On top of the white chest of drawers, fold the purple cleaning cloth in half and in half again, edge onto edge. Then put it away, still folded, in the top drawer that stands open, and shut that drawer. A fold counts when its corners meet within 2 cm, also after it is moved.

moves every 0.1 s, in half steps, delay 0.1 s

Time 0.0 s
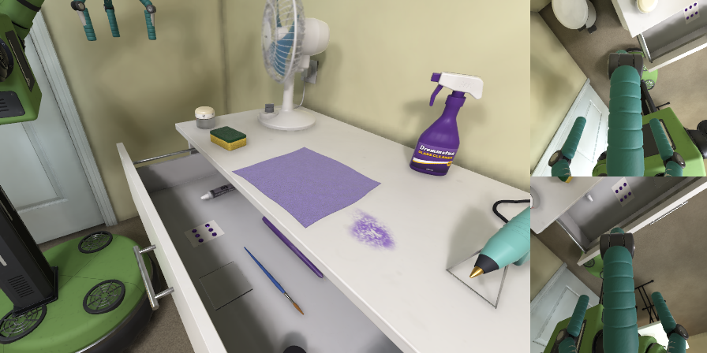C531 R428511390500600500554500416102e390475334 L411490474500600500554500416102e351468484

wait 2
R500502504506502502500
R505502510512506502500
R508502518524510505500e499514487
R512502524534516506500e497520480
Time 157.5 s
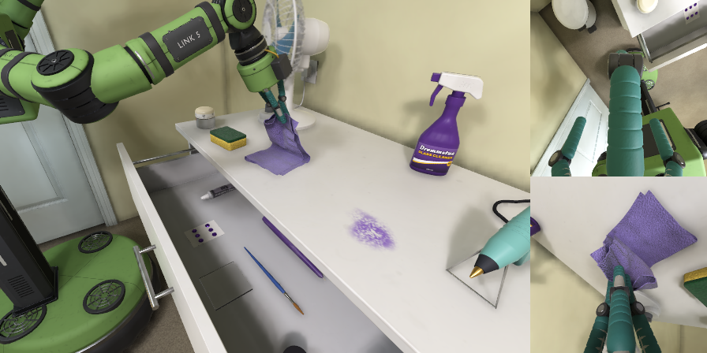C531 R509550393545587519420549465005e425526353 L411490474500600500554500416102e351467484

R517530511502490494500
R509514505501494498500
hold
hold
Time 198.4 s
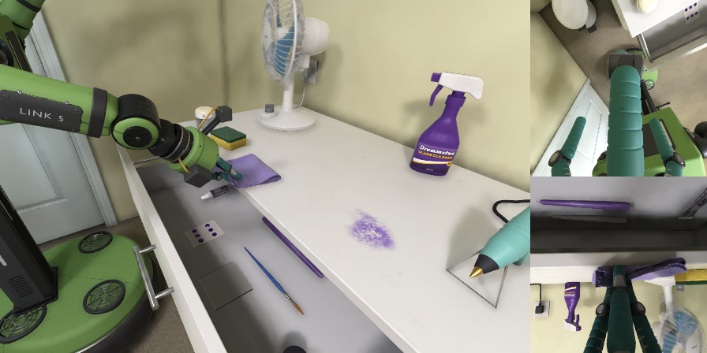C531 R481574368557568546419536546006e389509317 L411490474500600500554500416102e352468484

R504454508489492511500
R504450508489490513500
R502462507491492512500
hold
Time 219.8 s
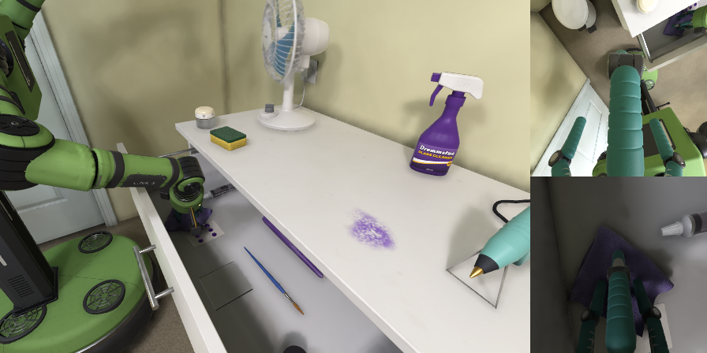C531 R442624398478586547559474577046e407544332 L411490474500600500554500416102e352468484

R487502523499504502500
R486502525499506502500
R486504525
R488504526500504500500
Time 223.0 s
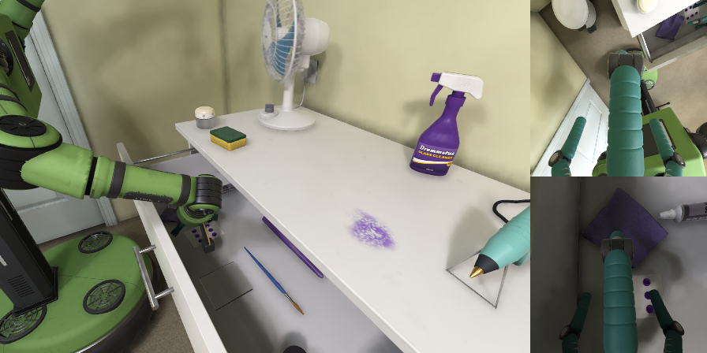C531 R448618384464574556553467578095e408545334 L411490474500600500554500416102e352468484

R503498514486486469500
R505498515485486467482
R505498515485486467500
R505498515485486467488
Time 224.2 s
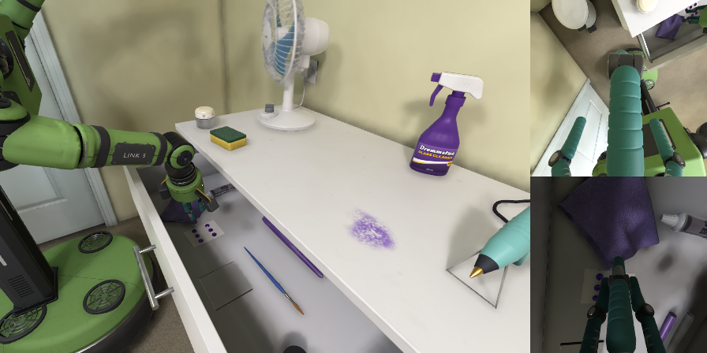C531 R450617392503596529513471595022e405534328 L411490474500600500554500416102e352468484

R503506520489490477500
R501510522494494487500
R500510517498498495500
hold
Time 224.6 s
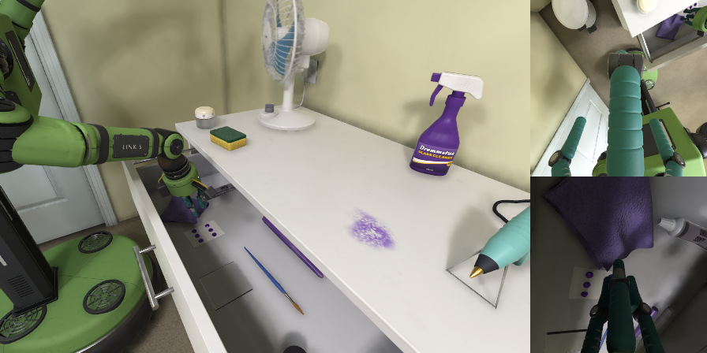C531 R451617395516596523503476597021e406535329 L411490474500600500554500416102e352468484

R501502503500500500497
R498500499500500500500
hold
hold
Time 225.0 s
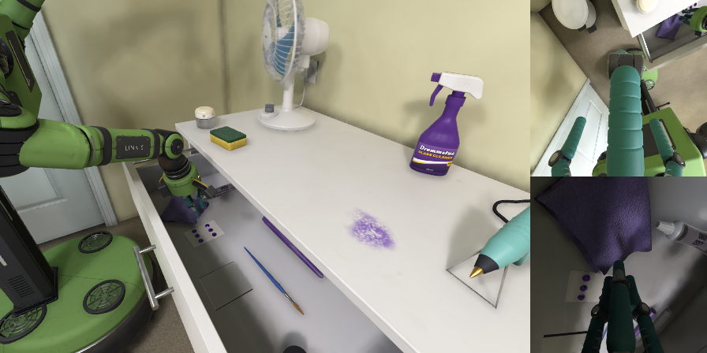C531 R451618396516596523502477597018e406537329 L411490474500600500554500416102e352468484

hold
R500508496
R498516493
R499520491
R502518494
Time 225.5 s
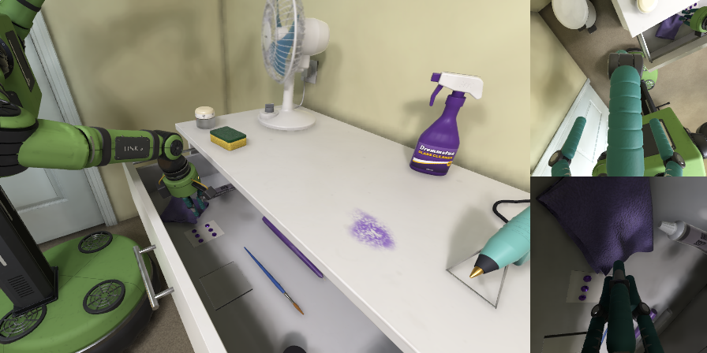C531 R451619396516596522502477597018e406537329 L411490474500600500554500416102e352468484

R502516494
R501516496
R501514498
R500514500
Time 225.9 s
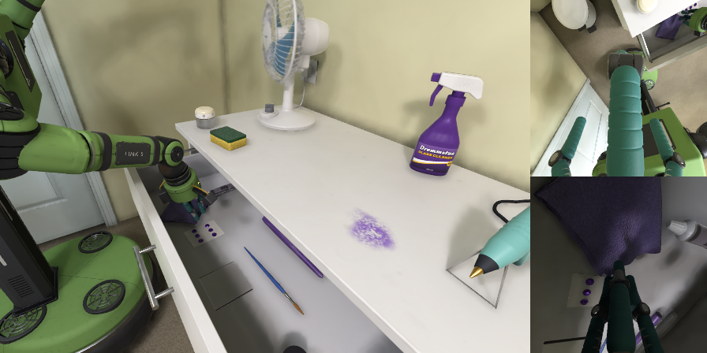C531 R451622395516596523502477597018e406538329 L411490474500600500554500416102e352468484

R500514500
R500514500
R500510500
hold
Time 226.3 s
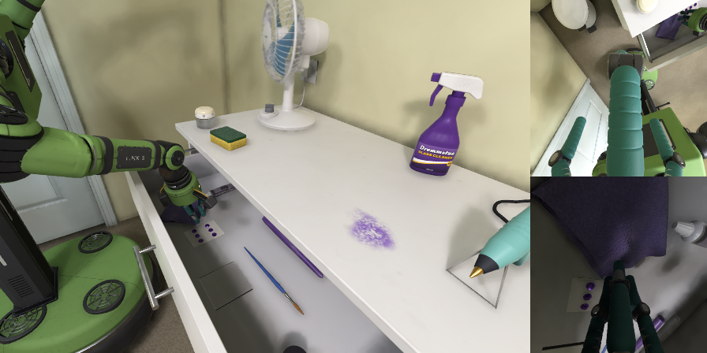C531 R451625395516596523502477597018e406539330 L411490474500600500554500416102e352468484

hold
hold
hold
R500502500500500500497
R499502502
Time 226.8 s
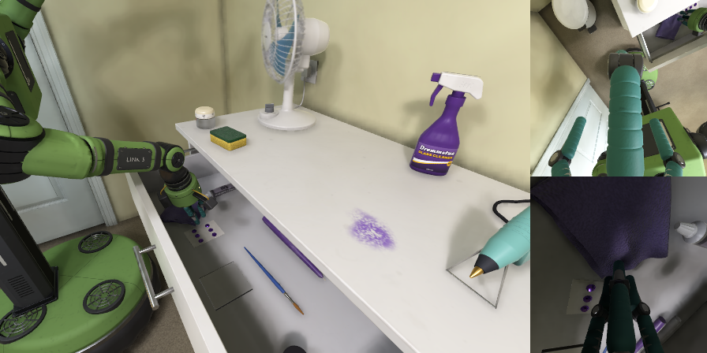C531 R451625395516596523502477597018e406540330 L411490474500600500554500416102e352468484

R497502501500500500495
R497502503
R495500502
hold
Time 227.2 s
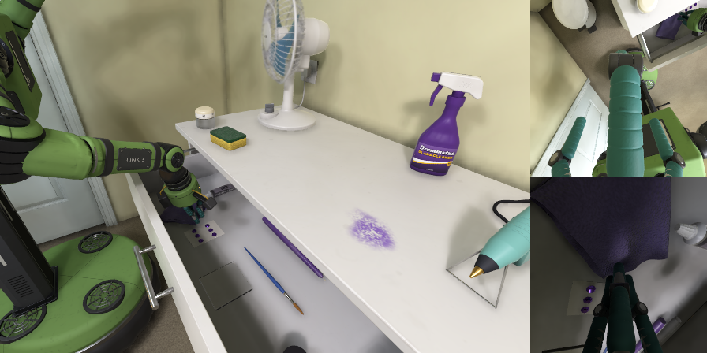C531 R451626395516596523502477597012e406540330 L411490474500600500554500416102e352468484

R497500501
hold
hold
R499500502500500500497
R497502501
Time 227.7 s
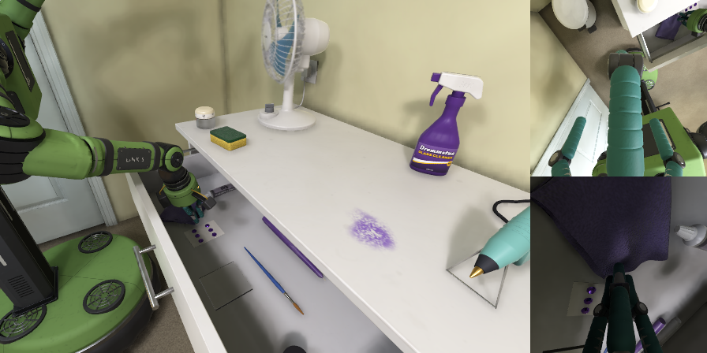C531 R450626395516596523502477597012e406540330 L411490474500600500554500416102e352468484

hold
R499500502500500500505
R502500501
R505498498500500500511
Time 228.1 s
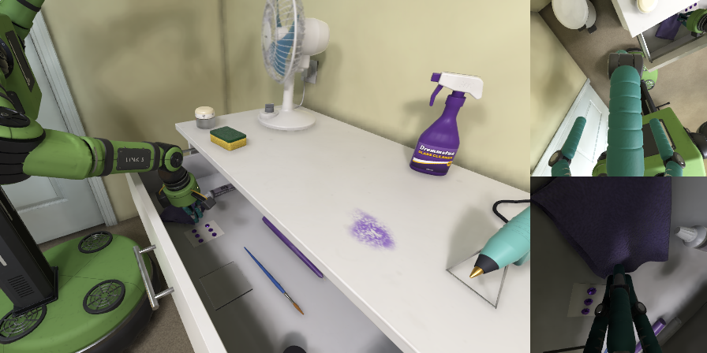C531 R450626395516596522502477597012e406540330 L411490474500600500554500416102e352468484

R506496496
R506490496500500500503
R505484498
R503478499500500500513
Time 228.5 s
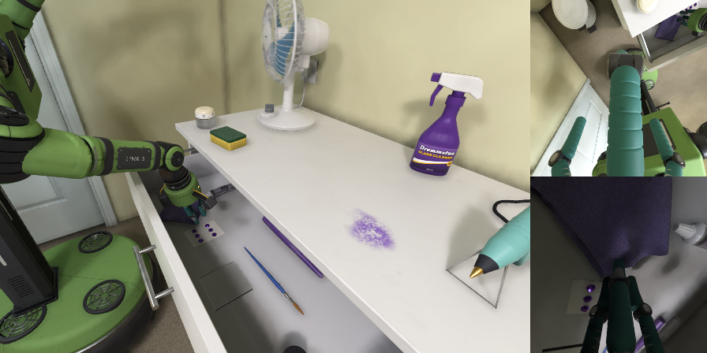C531 R451625395516596522502477597023e406539330 L411490474500600500554500416102e352468484

R497468497
R494460493500500500522
R492460488
R492466488
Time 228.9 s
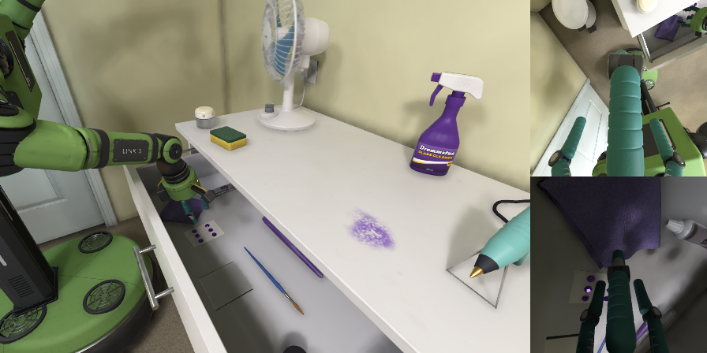C531 R450619394516596523502477597056e406536329 L411490474500600500554500416102e352468484

R493480489
hold
hold
R500500500
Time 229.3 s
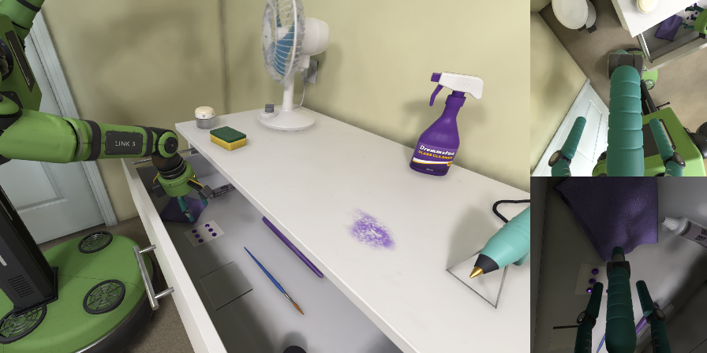C531 R449616392516596523502477597055e404532327 L411490474500600500554500416102e352468484

hold
R500500500501500503505
R500502496505504510500
R498506493511510521508
R500506489514514531500
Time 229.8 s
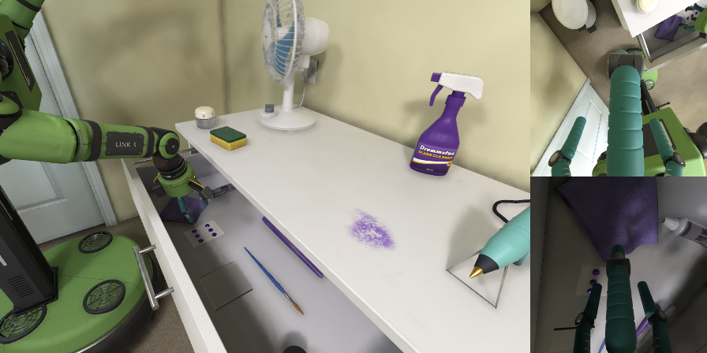C531 R449616392513596524504476597063e404532327 L411490474500600500554500416102e352468484

R500508489517516534506
R499506491517516534500
R497506490517516534505
R497506490517516534500
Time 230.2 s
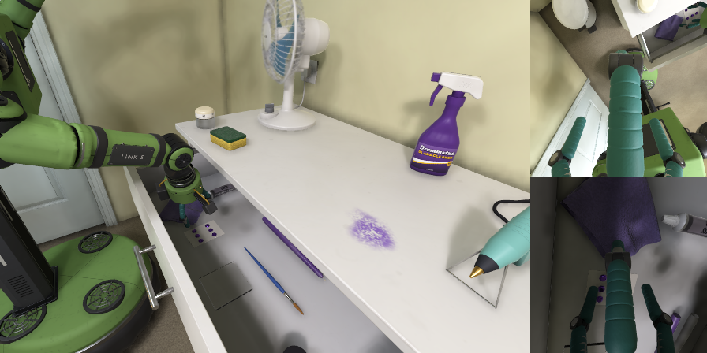C531 R449617390497594533519468593075e405533327 L411490474500600500554500416102e352468484

R498506489517516534505
R497506490517516534500
R499506491517516534505
R499506491517516534500
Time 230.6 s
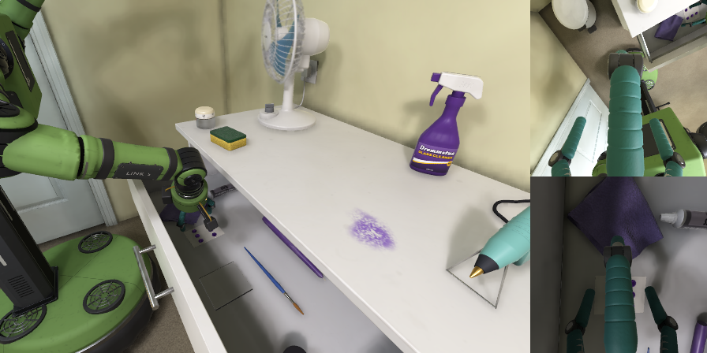C531 R449618388481588544535464587086e406537329 L411490474500600500554500416102e352468484

R499506491517516534506
R500506489517516534500
R499504491515516533500
R500502494511512523500
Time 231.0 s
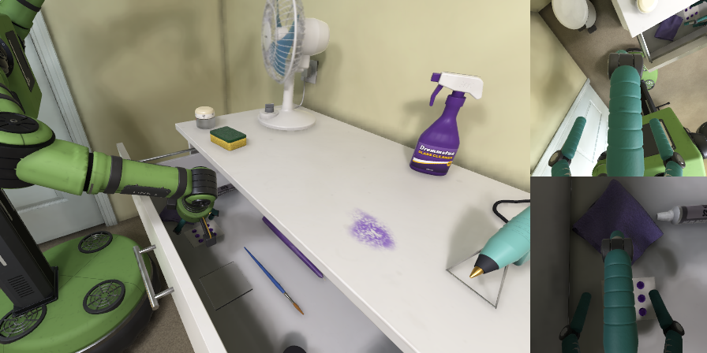C531 R448619387470579553548464580095e407543333 L411490474500600500554500416102e352468484

hold
hold
hold
R507466488486500493477
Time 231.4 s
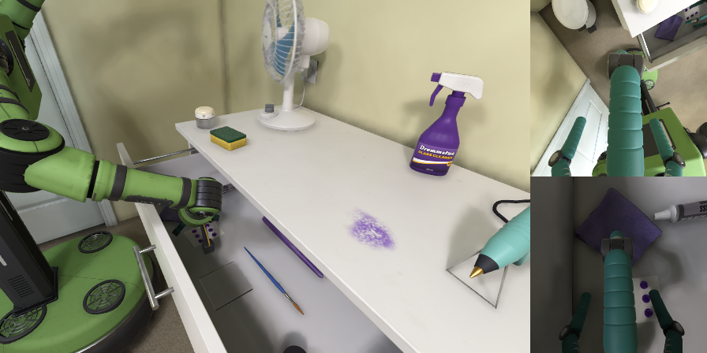C531 R448619386465573559556466575095e408546335 L411490474500600500554500416102e352468484

R515430476473504486460
R522396463465508479460
R521388461463512478460
R519390454466518481478
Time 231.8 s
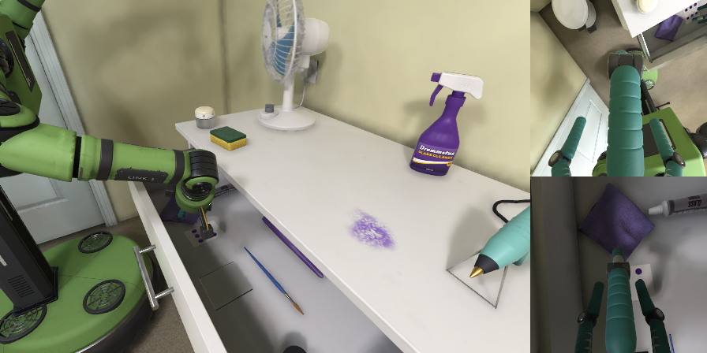C531 R451607382474584548556472578047e407537330 L411490474500600500554500416102e352468484

R520392448470524482478
R519394443474530484500
R518396441478534483485e455414471
R513404437481536482500
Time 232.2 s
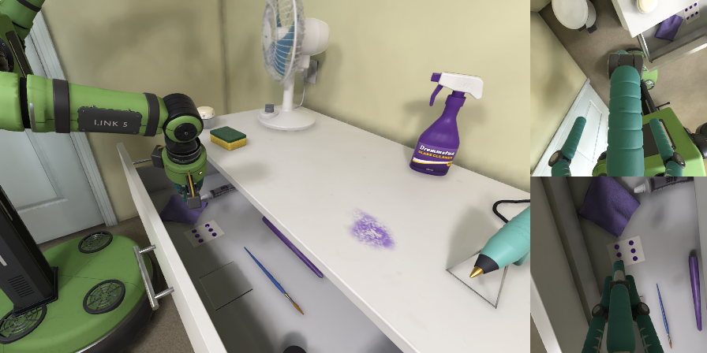C531 R454588373490593534564480574014e401519323 L412490474500600500554500416102e352468484

R509414431485536482494
R500436421492536480500
R494456414502536477500
R486478407509534476500
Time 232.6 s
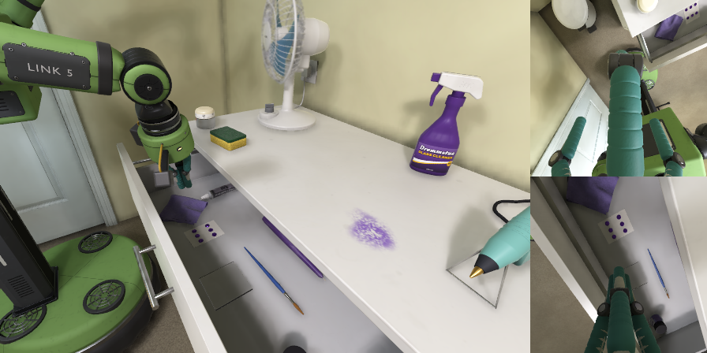C531 R455574361508596527577477560002e391505319 L411490474500600500554500416102e351468484

R483488404514532473500
R481496403517532472500
R480498405517532472500
R480498405517532472500
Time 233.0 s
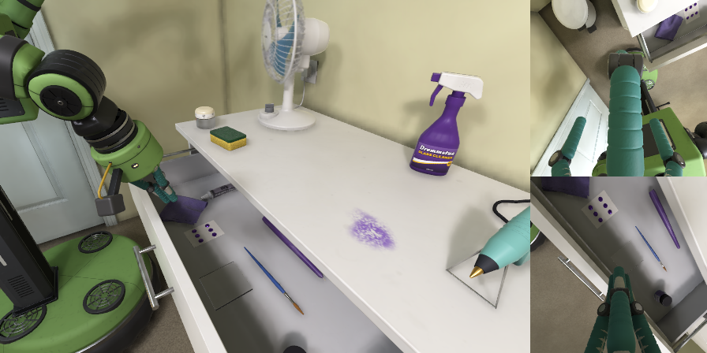C531 R453572347526591531582462544002e374495315 L411490474500600500554500416102e351468484

R480496405514530473500
R479498402514530473500
R479506407514530475500
R483538425512524479500
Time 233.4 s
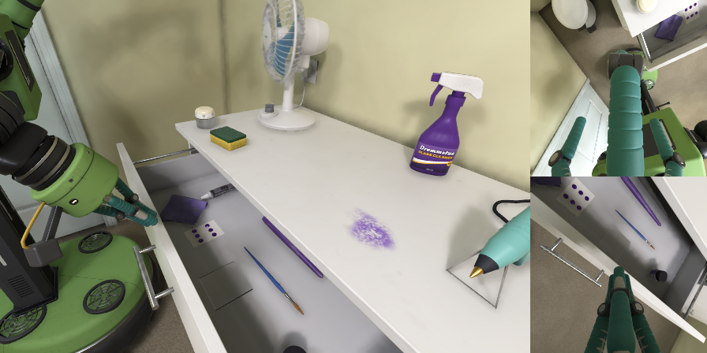C531 R449571330547582533580445524002e358498312 L411490474500600500554500416102e351468484

R490570447510518485500
R497598473e502564488
R502602488
R503574499
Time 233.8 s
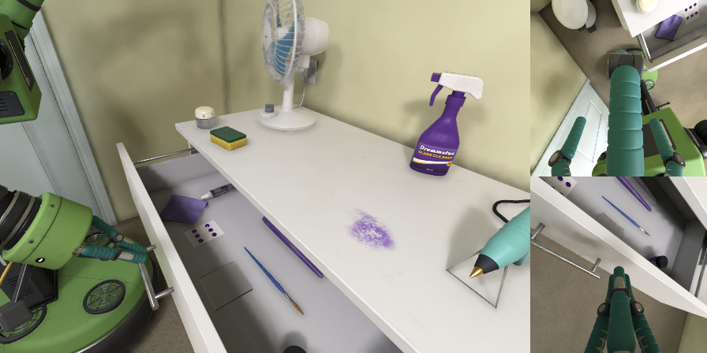C531 R447581319559574532576435510002e350510309 L411490474500600500554500416102e351468484

hold
hold
hold
hold
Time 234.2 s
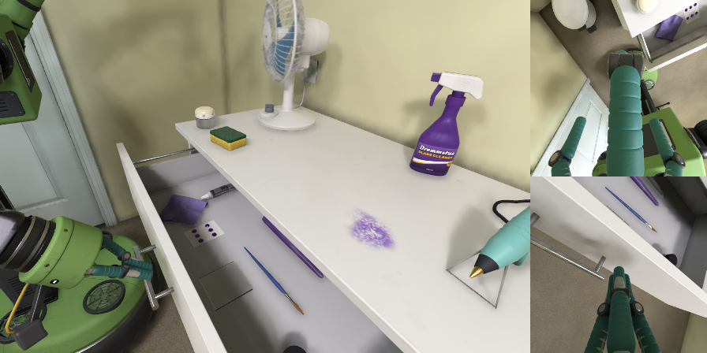C531 R447590319559574531576435510002e353514308 L411490474500600500554500416102e352468484

R511500506
R520500514
R529500519
R533500521
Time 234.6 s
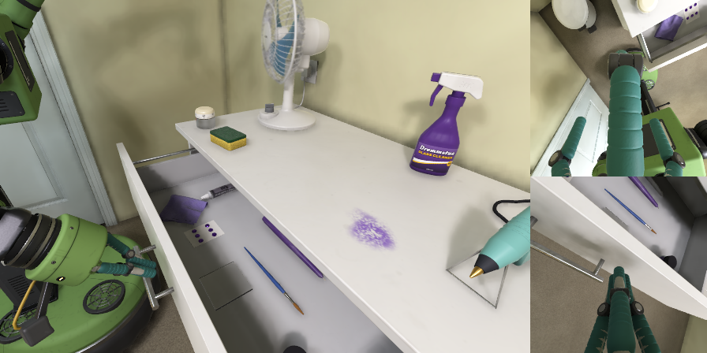C531 R449590320559574532576435510002e354514308 L411490474500600500554500416102e352468484

R535500521
R540500525
R551500534
R564500541
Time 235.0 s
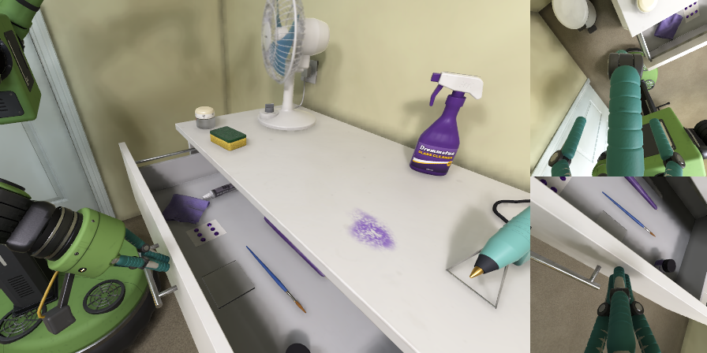C531 R454590323559575531576436510002e360513309 L411490474500600500554500416102e352468484

R571500546
R571500546
R569500545
R569500545e568500517
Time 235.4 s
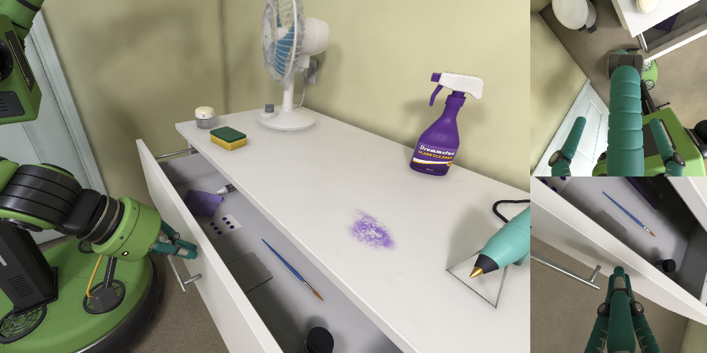C531 R465590330559575531576436510002e370513310 L411490474500600500554500416102e351468484

R569500545
R569500545
R567500544
R563500543
